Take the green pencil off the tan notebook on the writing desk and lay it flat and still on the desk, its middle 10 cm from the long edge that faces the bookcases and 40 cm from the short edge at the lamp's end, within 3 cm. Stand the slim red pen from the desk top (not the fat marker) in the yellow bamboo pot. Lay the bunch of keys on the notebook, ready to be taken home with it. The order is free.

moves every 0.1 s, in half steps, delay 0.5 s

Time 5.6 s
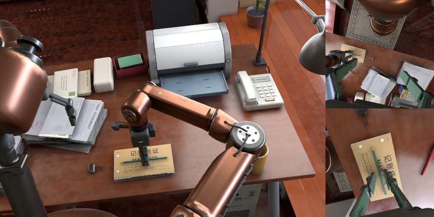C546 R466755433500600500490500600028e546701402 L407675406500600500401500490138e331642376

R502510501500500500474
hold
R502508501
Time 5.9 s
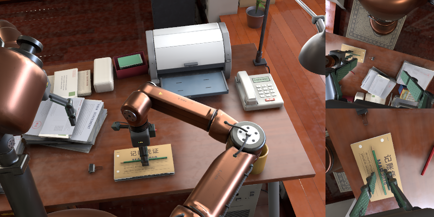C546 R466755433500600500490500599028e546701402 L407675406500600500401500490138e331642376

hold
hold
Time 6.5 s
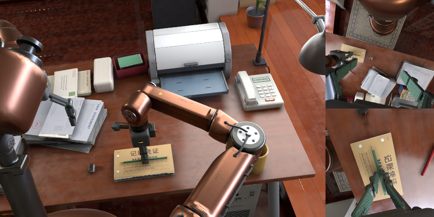C546 R466756433500600500489500599007e546701402 L407675406500600500401500490138e331643376

R534454499
R566452496e545462459
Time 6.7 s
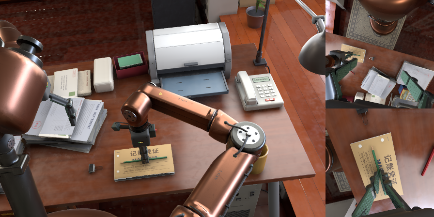C546 R466756433500600500489500599007e546701402 L407675406500600500401500490138e331643376

R595466496e566460436
R612482495e574468423
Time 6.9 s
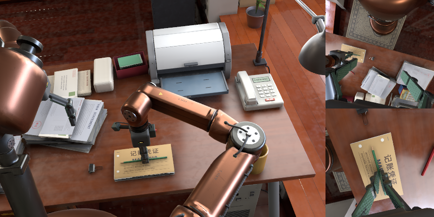C546 R466756433500600500489500599006e546701402 L407675406500600500401500490138e331643376

R620496495e574474415
R623506494
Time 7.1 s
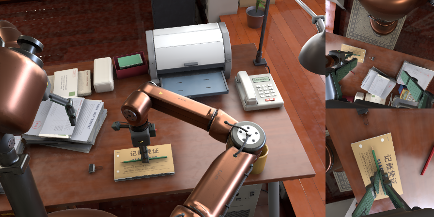C546 R467753433500600500489500599006e548699401 L407675406500600500401500490138e331643376

R620510495
R620514495
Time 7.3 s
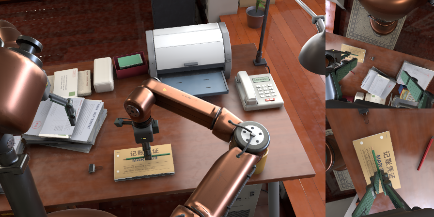C546 R475748433500600500489500599006e553696396 L407675406500600500400500490138e331643376

R618522494
R614532495
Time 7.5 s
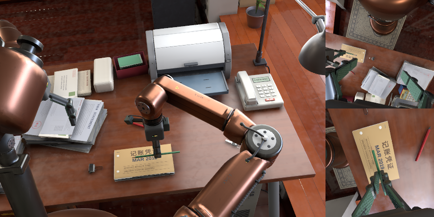C546 R483747433499600500489500599006e560694388 L407675406500600500400500490138e331642376

R592544497
R567554498
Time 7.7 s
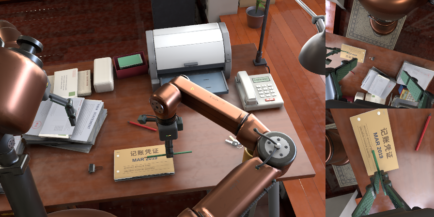C546 R497748432499600500489500599006e566692380 L407675406500600500401500490138e331643376

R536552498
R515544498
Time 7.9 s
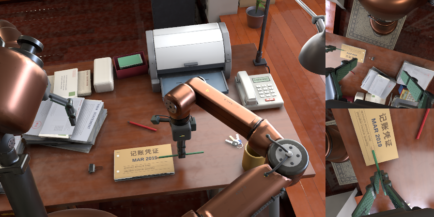C546 R505749432500600500489500599006e571690372 L407675406500600500401500490138e331643376

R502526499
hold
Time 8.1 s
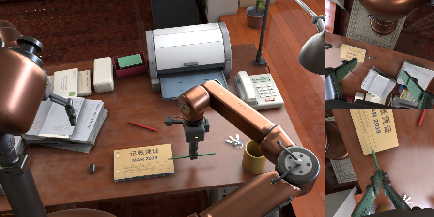C546 R515752431500600500489500599006e574689365 L407675406500600500400500490138e331643376

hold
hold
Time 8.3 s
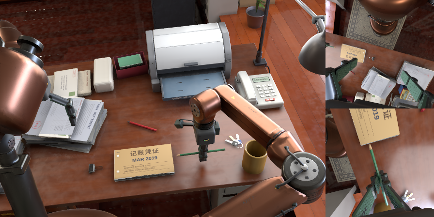C546 R521758431500600500489500599002e575689363 L407675406500600500401500490138e331643376

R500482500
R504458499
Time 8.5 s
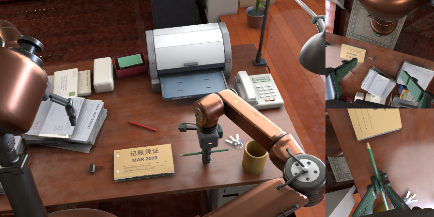C546 R522760431500600500489500599002e575689363 L407675406500600500401500490138e331643376

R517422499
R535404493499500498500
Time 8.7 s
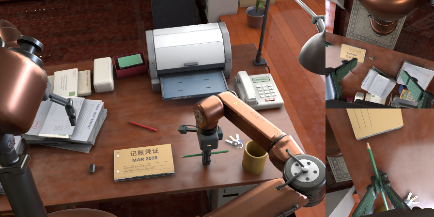C546 R522761431500600500489500599002e575689363 L407675406500600500400500490138e331643376

R562402493499500496500
R588414490500502494500
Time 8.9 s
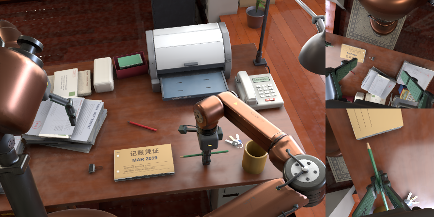C546 R522759431500600500489500599002e575689363 L407675406500600500400500490138e331643376

R610434486500500492500
R621450485501500490500
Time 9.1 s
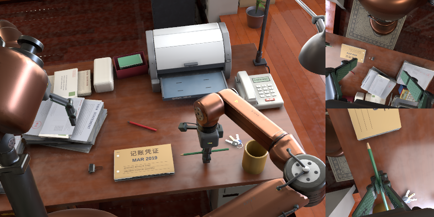C546 R523752431500600500489500599002e575687362 L407675406500600500400500490138e331643376

R625466484501500490500
R623478485501500490500
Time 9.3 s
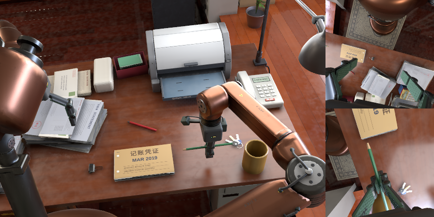C546 R527745431501600500489500599002e576684359 L407675406500600500400500490138e331642376

R602488486500500492500
R576492490500500492500
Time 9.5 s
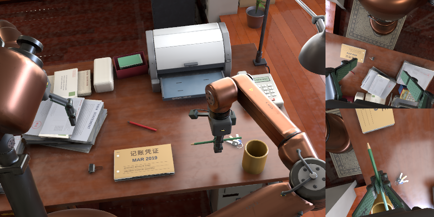C546 R539737429503600500489500599002e577681354 L407675406500600500401500490138e331643376

R541496495
R517500499
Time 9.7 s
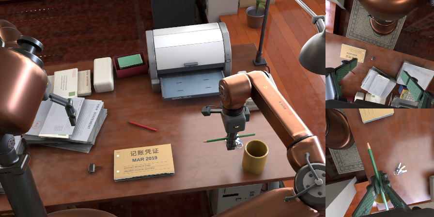C546 R548734428505600501489500599002e577678348 L407675406500600500401500490138e331643376

hold
hold
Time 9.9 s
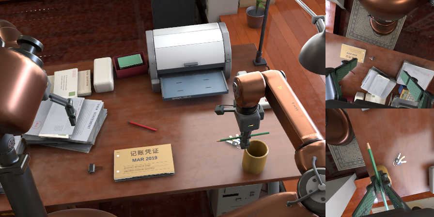C546 R560732427508600501489500599002e577675343 L407675406500600500401500490138e331643376

hold
R502520501501500502500
